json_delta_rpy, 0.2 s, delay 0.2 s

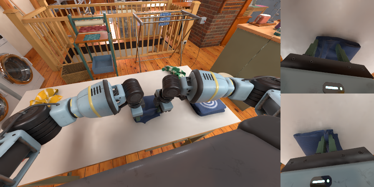R 442 -195 824, 10 8 -99, -99 1 -10, 11. L 443 -67 829, 6 -5 -100, 100 0 6, 58. Base. Head -15 50. Camera 185 -20 1314, 62 -17 -77, -26 -97 0

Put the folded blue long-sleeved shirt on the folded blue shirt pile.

{"right": {"grip": 0.05}, "left": {"position": {"x": 0.5, "y": 0.0, "z": -5.1}}}
